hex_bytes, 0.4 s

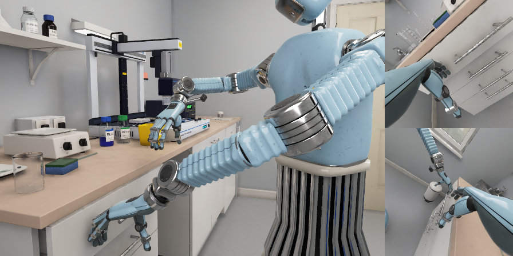R -71 176 1026, 10 99 10, -43 13 -89, 107, tips 24 57 128, 24 181 111, 6 181 112, -13 177 109, -29 167 91. L -177 378 696, 2 100 0, 95 -2 -32, 108, tips 16 -23 126, 25 -155 127, 6 -153 127, -11 -156 122, -28 -156 103. Camera 392, 0 12 99, 100 0 0

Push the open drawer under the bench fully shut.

8008018008008007FF02480080080080080080080080080080080080080080080080967D8078247FE80300080080080080080080080C7F47FE800800800800800800
